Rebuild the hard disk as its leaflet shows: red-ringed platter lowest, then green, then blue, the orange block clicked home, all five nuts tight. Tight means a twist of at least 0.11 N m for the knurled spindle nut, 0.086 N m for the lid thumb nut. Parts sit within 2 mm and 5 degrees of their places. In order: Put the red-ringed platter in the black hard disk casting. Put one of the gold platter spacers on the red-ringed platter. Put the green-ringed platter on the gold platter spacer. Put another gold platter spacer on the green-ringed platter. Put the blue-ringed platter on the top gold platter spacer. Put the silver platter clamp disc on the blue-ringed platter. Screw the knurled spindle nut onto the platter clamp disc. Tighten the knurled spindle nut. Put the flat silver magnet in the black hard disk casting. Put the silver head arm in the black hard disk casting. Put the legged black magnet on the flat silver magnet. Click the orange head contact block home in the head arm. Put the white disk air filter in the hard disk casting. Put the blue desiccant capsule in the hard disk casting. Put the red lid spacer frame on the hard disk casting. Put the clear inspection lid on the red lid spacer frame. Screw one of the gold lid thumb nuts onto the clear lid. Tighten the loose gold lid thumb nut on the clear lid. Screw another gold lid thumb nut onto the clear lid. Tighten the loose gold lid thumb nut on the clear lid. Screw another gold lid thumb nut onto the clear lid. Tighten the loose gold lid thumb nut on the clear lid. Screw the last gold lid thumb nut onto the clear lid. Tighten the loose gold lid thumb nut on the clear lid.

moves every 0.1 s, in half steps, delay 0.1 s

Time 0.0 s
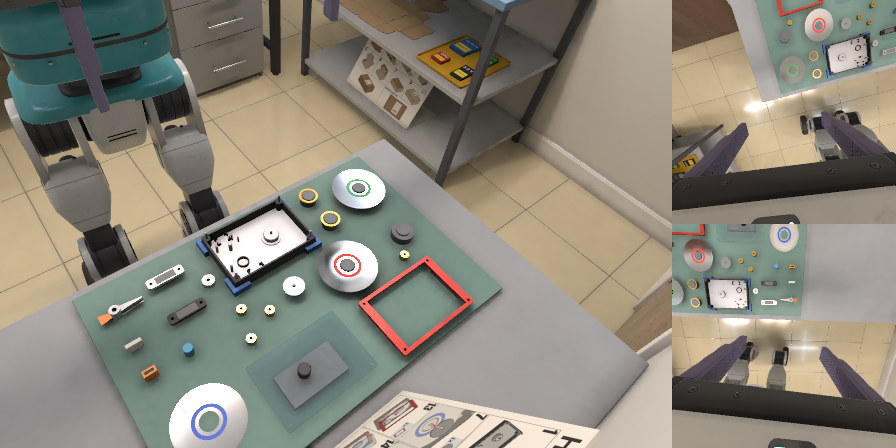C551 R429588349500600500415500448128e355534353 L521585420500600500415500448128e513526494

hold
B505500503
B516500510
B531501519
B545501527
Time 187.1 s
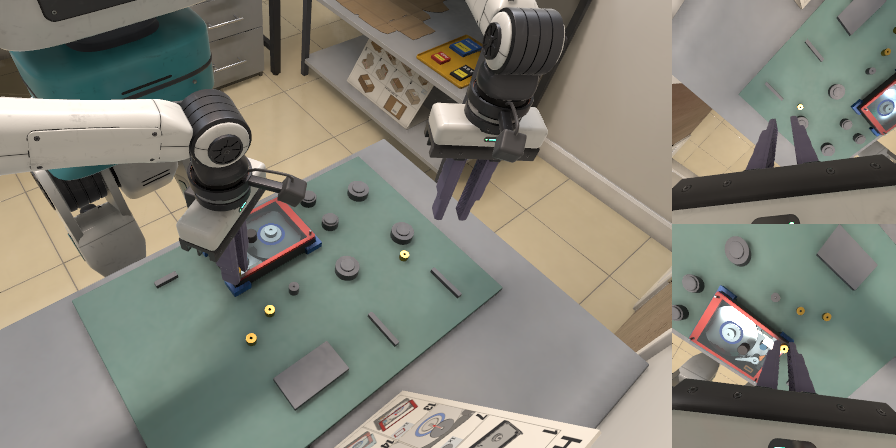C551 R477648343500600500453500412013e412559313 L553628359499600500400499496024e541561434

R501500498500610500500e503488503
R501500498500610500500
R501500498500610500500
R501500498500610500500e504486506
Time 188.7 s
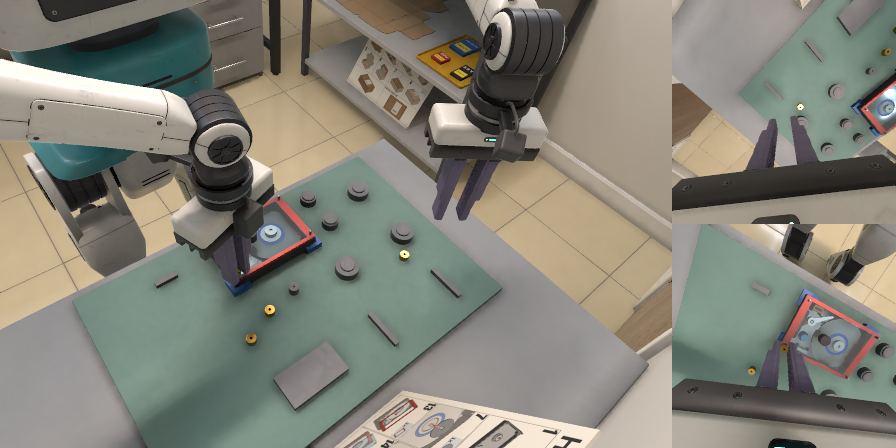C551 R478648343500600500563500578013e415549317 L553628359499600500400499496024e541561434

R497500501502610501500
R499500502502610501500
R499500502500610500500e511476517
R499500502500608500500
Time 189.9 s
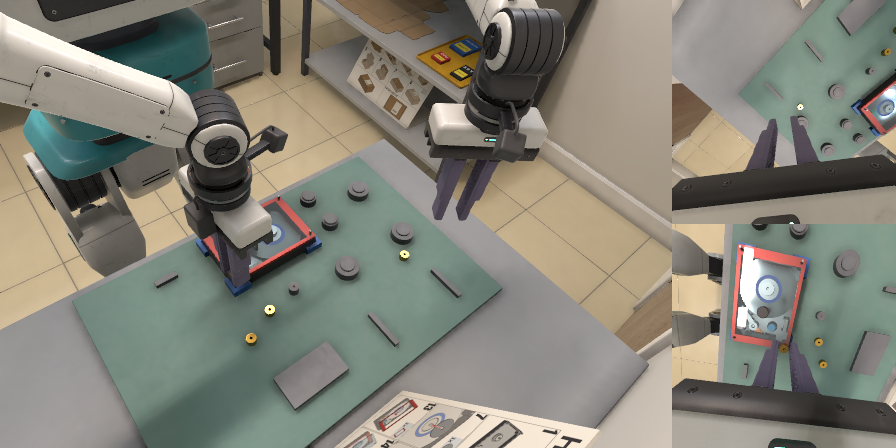C551 R477648343500600500566500425019e418539323 L553628359499600500400499496024e541561434

R500500500500454500500
R500500500500412500500
R500500500500394500500
R500500500500390500500
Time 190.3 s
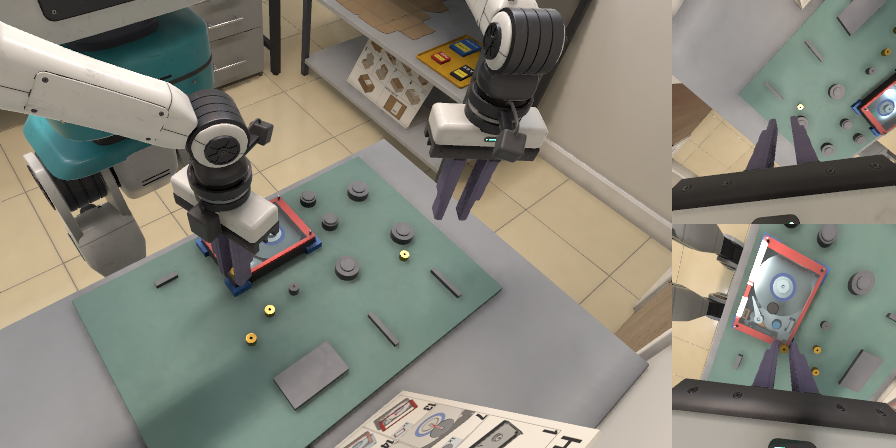C551 R477648343500600500587500451019e417541321 L553628359499600500400499496024e541561434

R500500500500390500500e496514492
R500500500500390500500
R500500500500390500500
R500500500500392500500
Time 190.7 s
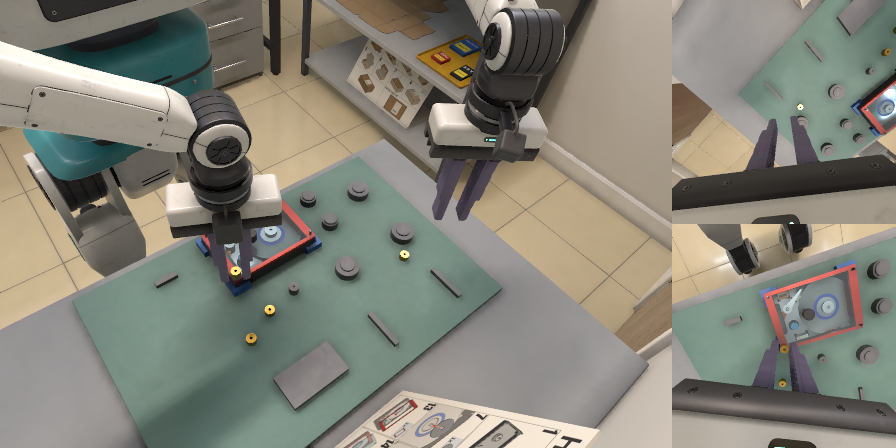C551 R477648343500600500595500532019e416545319 L553628359499600500400499496024e541561434

R500500500500392500500
R500500500500390500500
R502500501500390500500
R500502500500390500500e496512494
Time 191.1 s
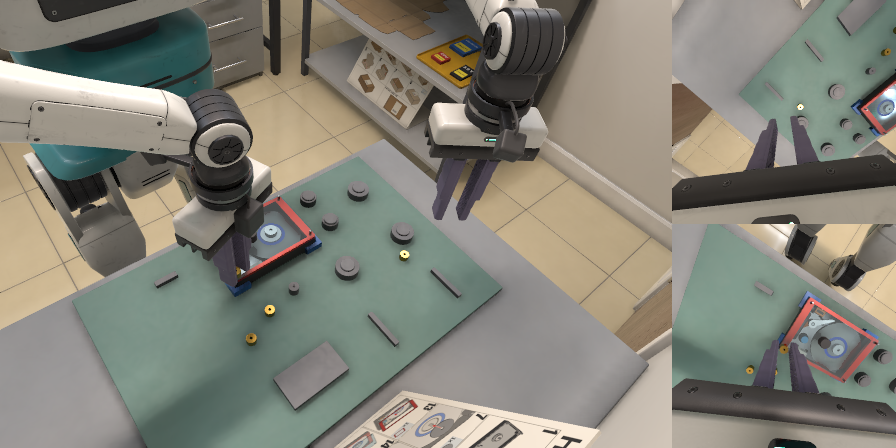C551 R477648343500600500540500592019e414550316 L553628359499600500400499496024e541561434

R500500500501390498500
R500500500500390500500
R500500500500390500500
R500500500500392500500
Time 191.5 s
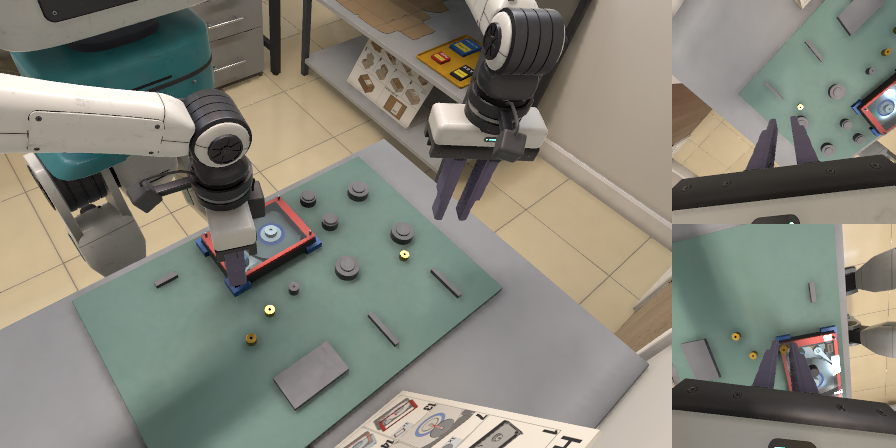C551 R477648343500600500459500591019e414553315 L553628359499600500400499496024e541561434

R500500500500392500500e499508497
R500500500500390500500
R500500500500390500500
R500500500500390500500
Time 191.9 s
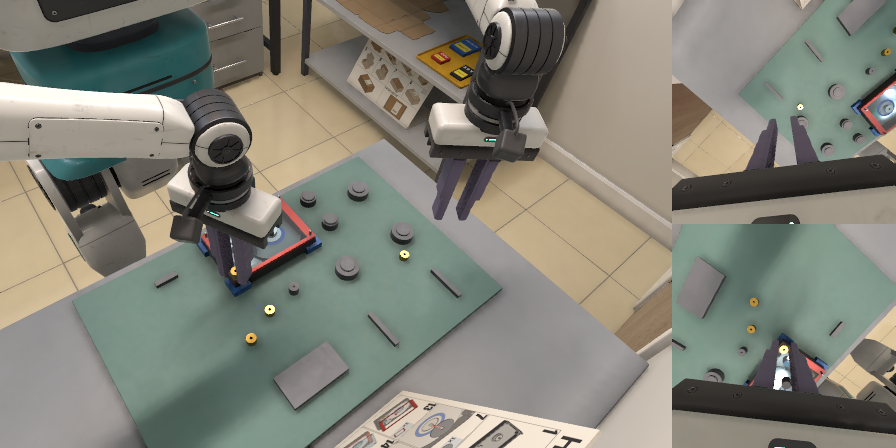C551 R478648343500600500405500531019e413556314 L553628359499600500400499496024e541561434

R500500500500390500500e499508497
R500500500500390500500
R500502500500390500500
R500502500499392502500
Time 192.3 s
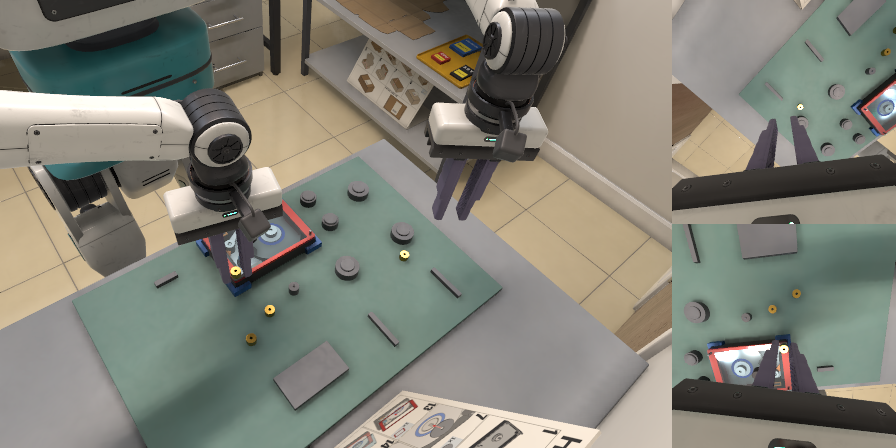C551 R478648343500600500413500450019e412558313 L553628359499600500400499496024e541561434

R500500500500392500500e502502501
R500500500500390500500
R500500500500390500500
R500500500500398500500
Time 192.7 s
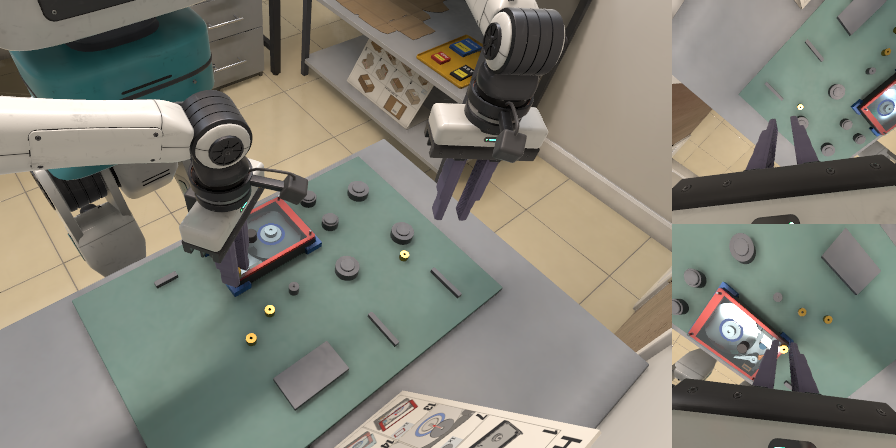C551 R477648343500600500478500402019e412560313 L553628359499600500400499496024e541561434

R500500500500436500500
hold
hold
R500500500498500499481
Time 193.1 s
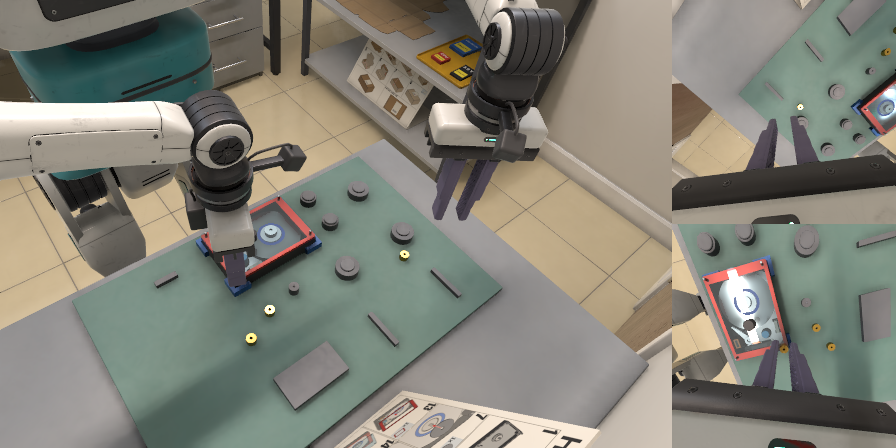C551 R477648343500600500527501404019e412561312 L553628359499600500400499496024e541561434

hold
R500500500500500500500
hold
hold
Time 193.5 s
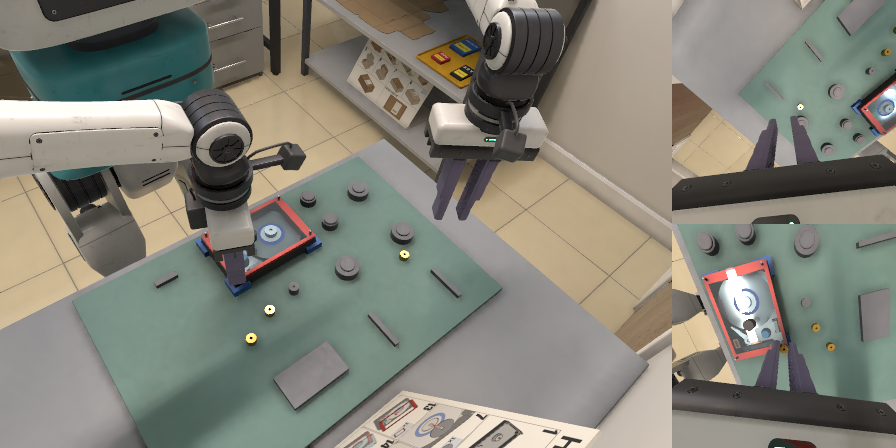C551 R477648343500600500527500404013e412561312 L553628359499600500400499496024e541561434

hold
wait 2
R500500500500546500500
R500500500500594500500e501488503
R500500500500608500500
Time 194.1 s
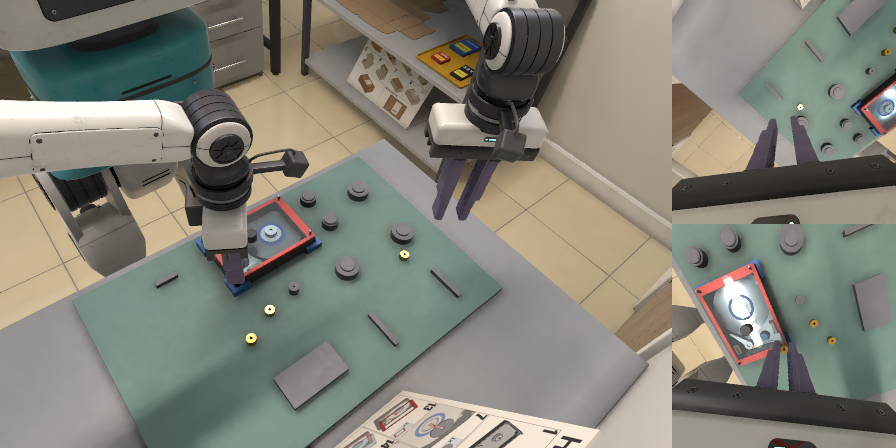C551 R477648343500600500503500400013e412561312 L553628359499600500400499496024e541561434

R500500500500608500500
R500500500500610500500
R500500500500610500500
R500500500500610500500e501488503
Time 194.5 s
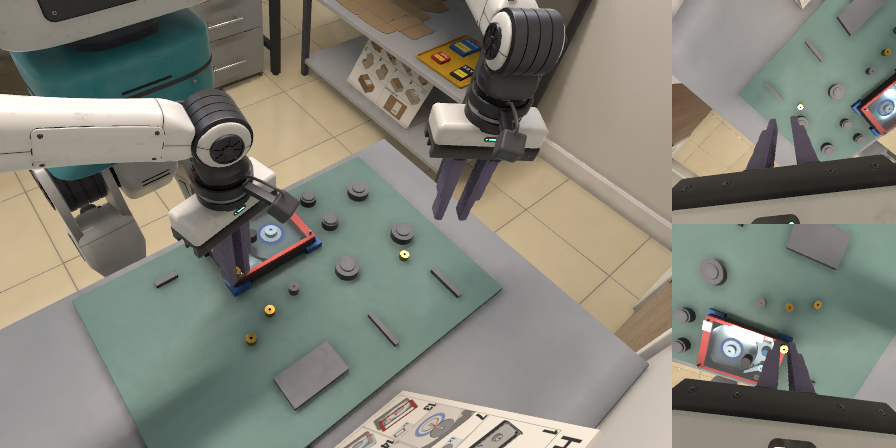C551 R478648343500600500428500430013e412559313 L553628359499600500400499496024e541561434

R500500500500610500500
R500500500500610500500
R500500500500610500500e501490503
R500500500500610500500
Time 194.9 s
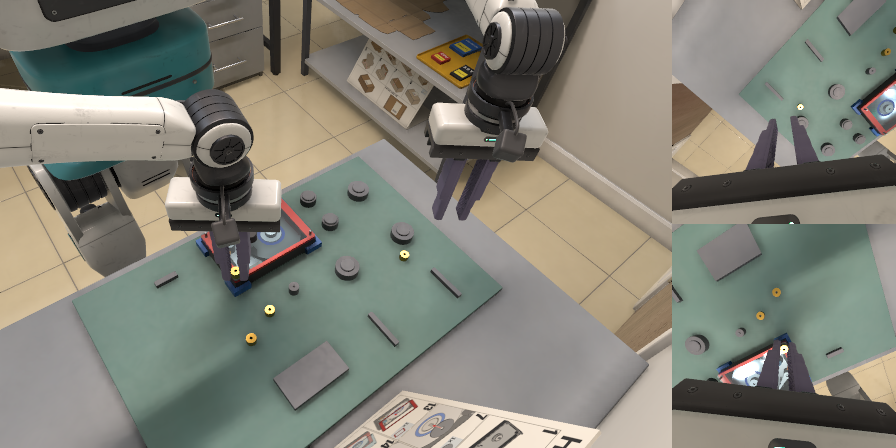C551 R478648343500600500400500506013e413557313 L553628359499600500400499496024e541561434

R500500500500610500500
R500500500500608500500e503484505
R500500500500608500500
R498500499500610500500
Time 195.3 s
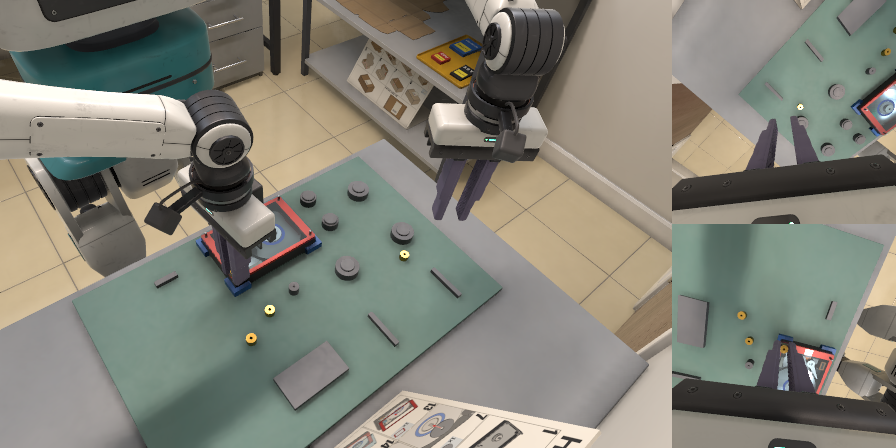C551 R478648343500600500437500578013e413555314 L553628359499600500400499496024e541561434

R498500499500610500500
R498500499500610500500e504480508
R500500500500610500500
R500500500500610500500
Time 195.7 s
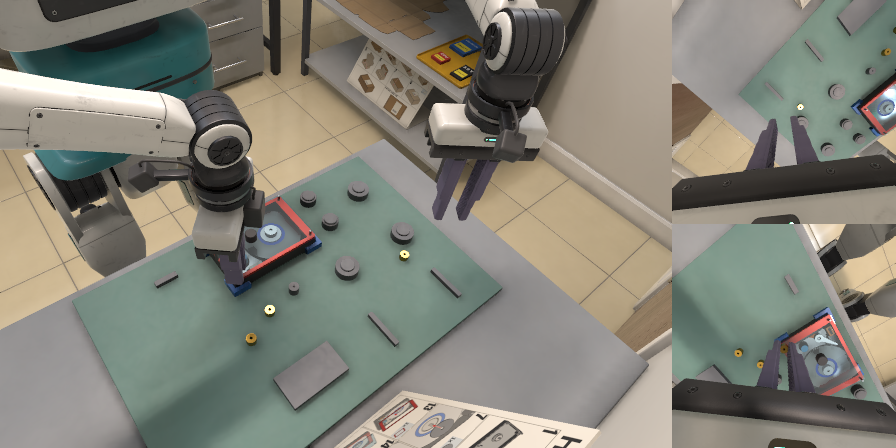C551 R478648343500600500516500599013e414551316 L553628359499600500400499496024e541561434

R500500500499610502500
R498500499499610502500
R500500500500610500500
R500500500500610500500
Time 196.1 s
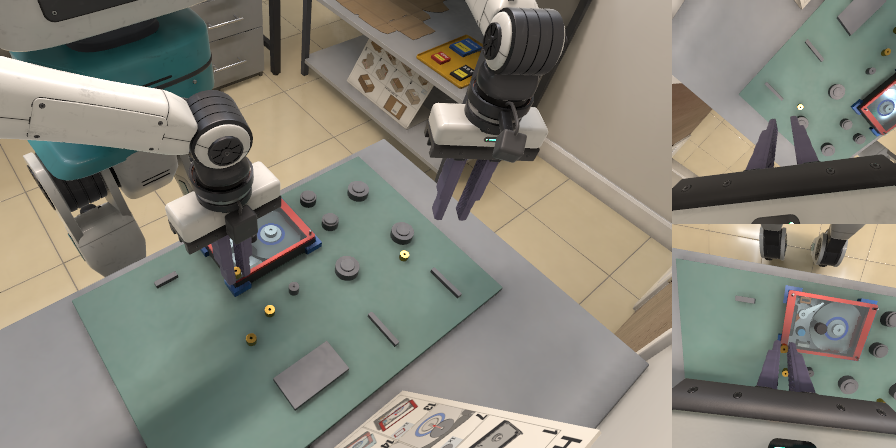C551 R478648343500600500584500554013e415548317 L553628359499600500400499496024e541561434

R500500500500608500500e508476513
R500500500500608500500
R500500500500610500500
R500500500500610500500
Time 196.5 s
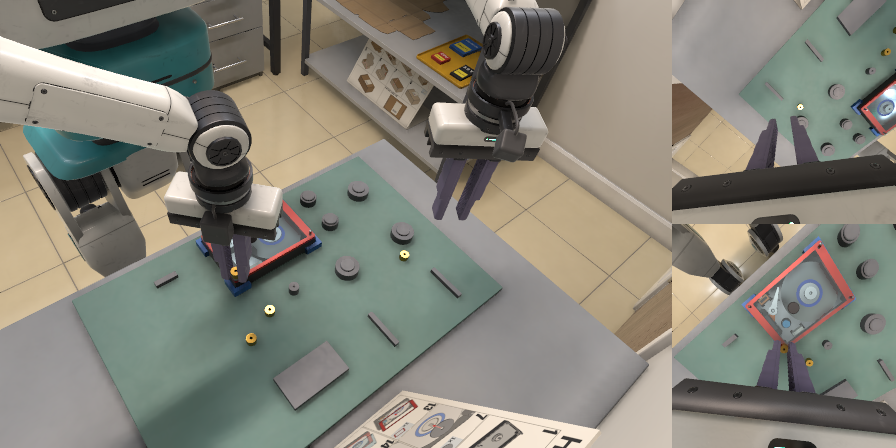C551 R478648343500600500597500475013e416544320 L553628359499600500400499496024e541561434

R500500500500602500510
R500500500500564500506
hold
hold
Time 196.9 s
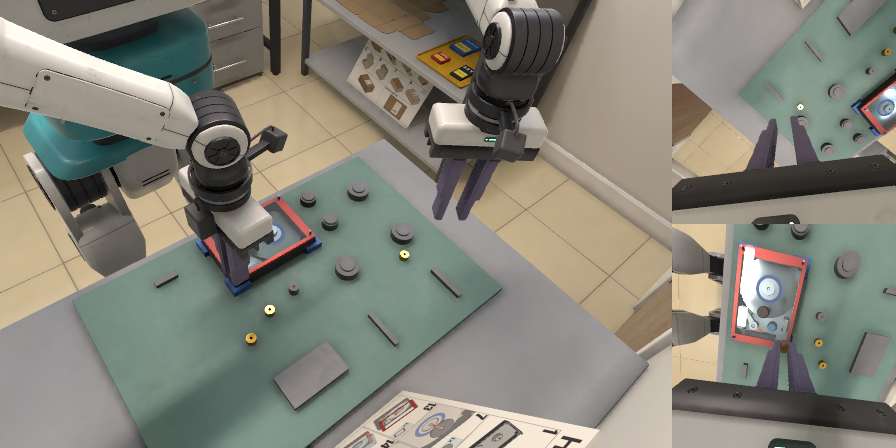C551 R478648343500600500566500425019e418540322 L553628359499600500400499496024e541561434

R500500500500492500500
R500500500500454500500
R500500500500412500500
R500500500500394500500
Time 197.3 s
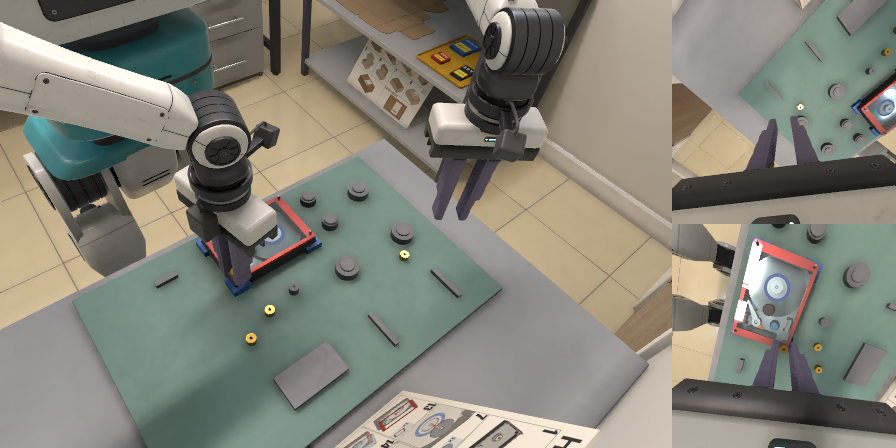C551 R478648343500600500582500443019e417541322 L553628359499600500400499496024e541561434

R500500500500390500500
R500500500500390500500
R500500500500390500500e496514492
R501500498500390500500
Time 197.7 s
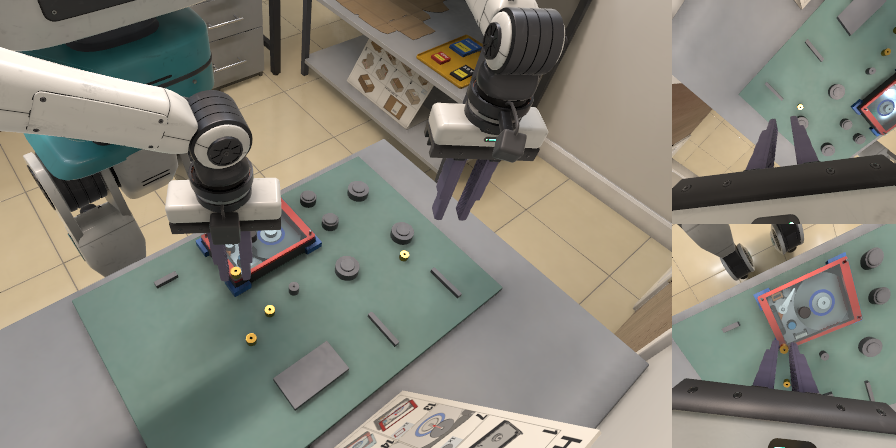C551 R477648343500600500598500522019e416546318 L553628359499600500400499496024e541561434

R500500500500390500500
R500500500500392500500
R500500500501392498500
R500500500501390498500
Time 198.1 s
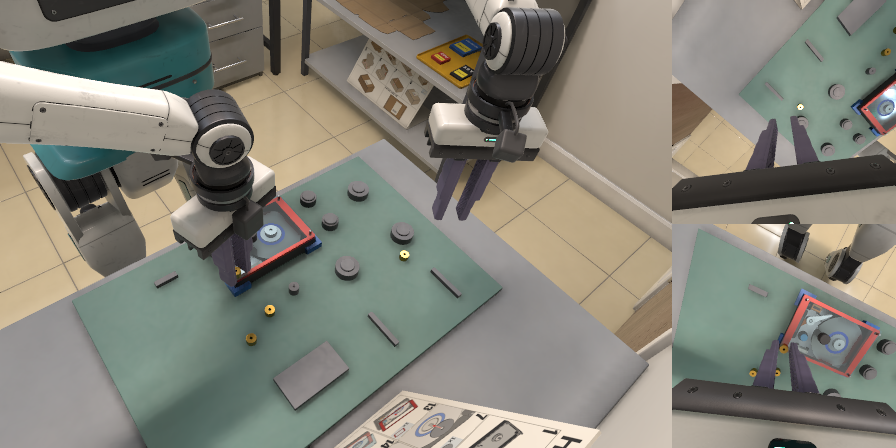C551 R478648343500600500550500587019e415550316 L553628359499600500400499496024e541561434

R500500500500390500500e499508497
R500502500500390500500
R502500501500390500500
R500500500500390500500
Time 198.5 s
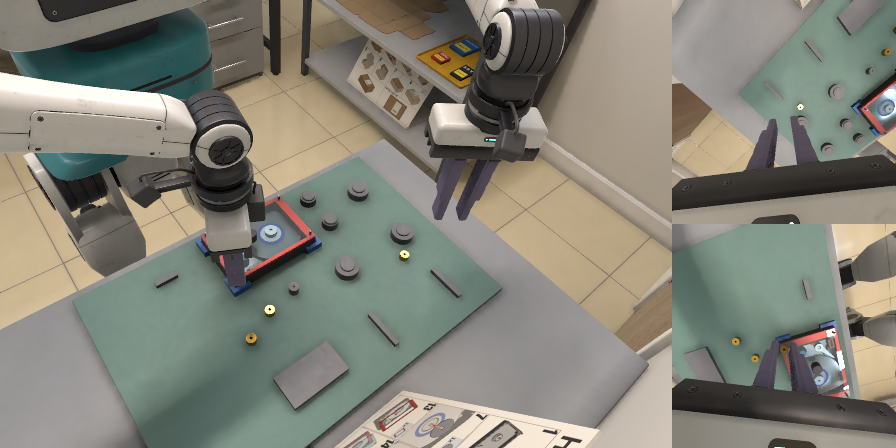C551 R478648343500600500469500595019e414553315 L553628359499600500400499496024e541561434

R498500499500392500500
R500500500500392500500
R500500500500390500500e499508497
R500500500500390500500
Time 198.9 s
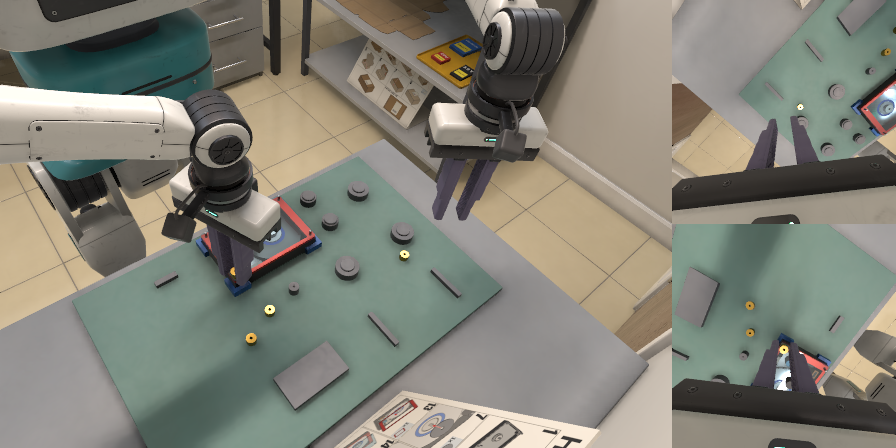C551 R478648343500600500405500531019e413556314 L553628359499600500400499496024e541561434

R500500500500390500500
R500500500500390500500
R500500500500390500500e502504501
R500502500500390500500
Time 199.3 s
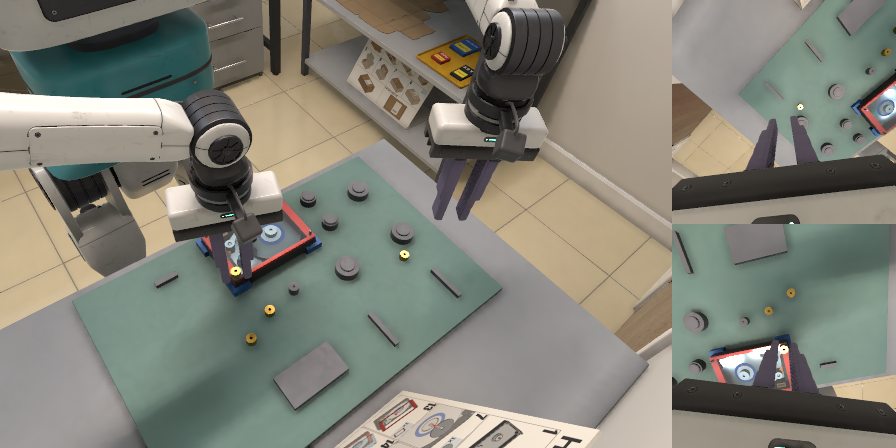C551 R477648343500600500413500450019e412558313 L553628359499600500400499496024e541561434

R500500500500390500500
R498500499500392500500
R500500500500392500500
R500500500500390500500e502500501
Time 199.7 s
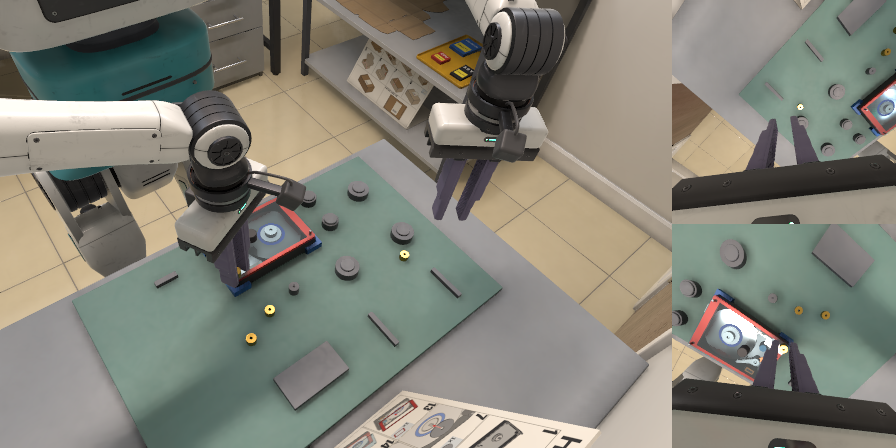C551 R477648343500600500468501405019e412560312 L553628359499600500400499496024e541561434

R500500500500398500500
R500500500498436499500
hold
hold
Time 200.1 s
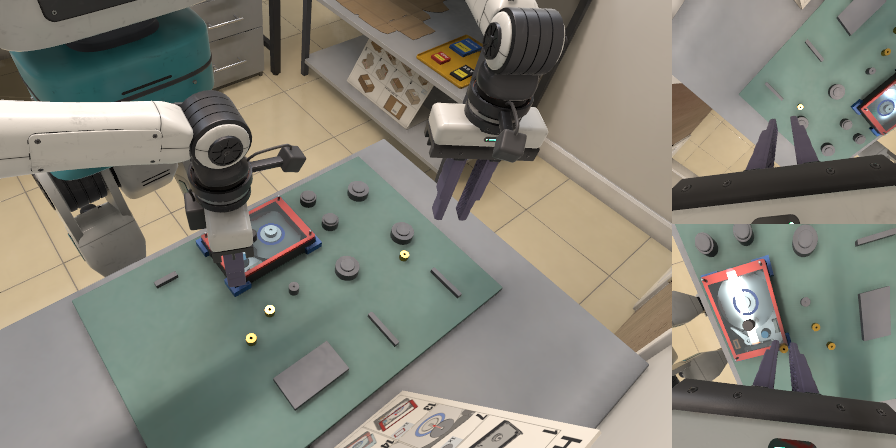C551 R477648343500600500527500404019e412561312 L553628359499600500400499496024e541561434

R502500501500500500481
hold
R500500500
hold
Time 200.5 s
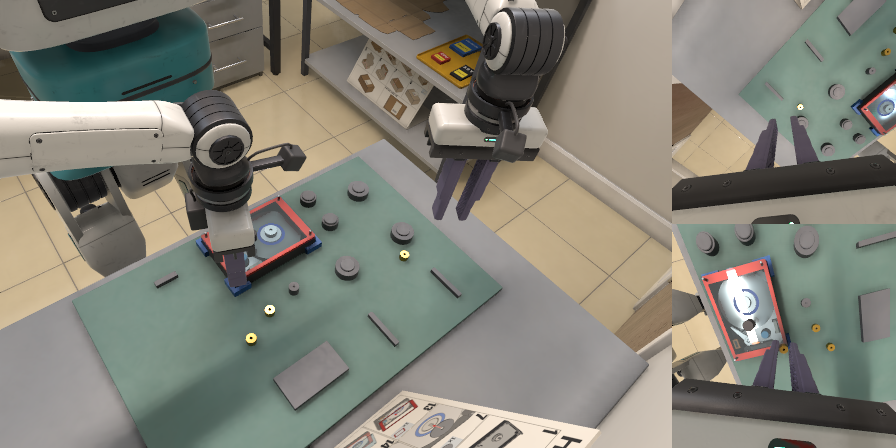C551 R478648343500600500527500404019e412561312 L553628359499600500400499496024e541561434

hold
hold
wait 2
R500500500500544500500
R500500500500586500500
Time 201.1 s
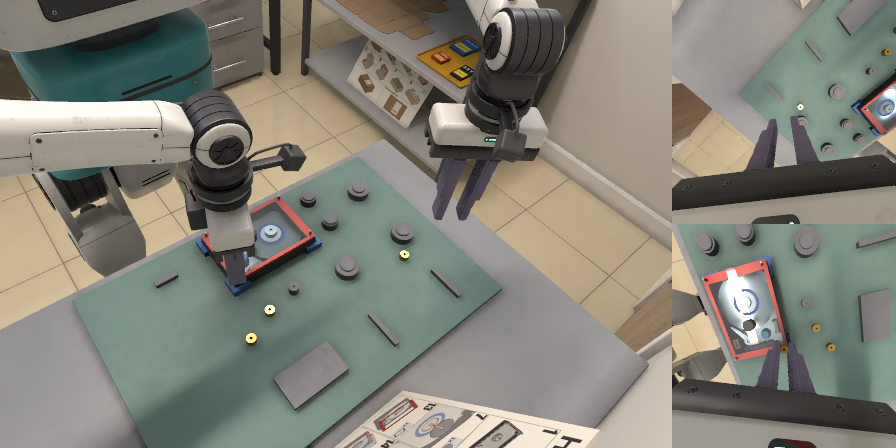C551 R478648343500600500514500401013e412561312 L553628359499600500400499496024e541561434

R500500500500600500500
R500500500500602500500
R500500500500604500500e501488503
R500500500500604500500
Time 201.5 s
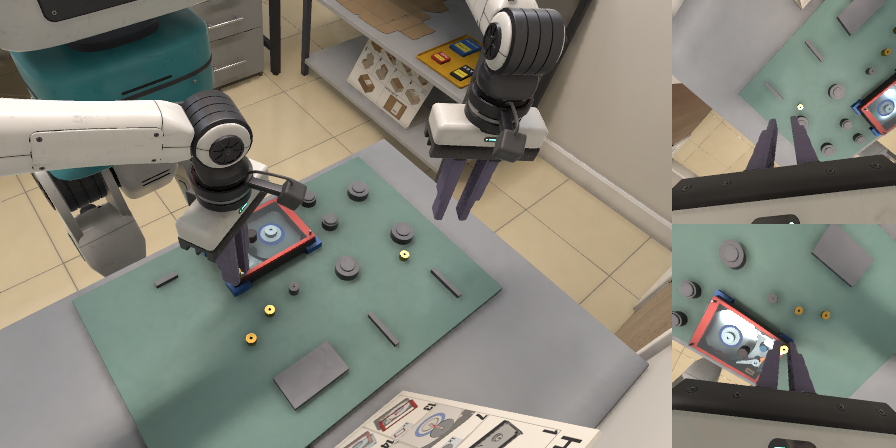C551 R478648343500600500449500414013e412560313 L553628359499600500400499496024e541561434

R500500500500602500500
R500500500500602500500
R500500500500602500500e501488503
R500500500500602500500
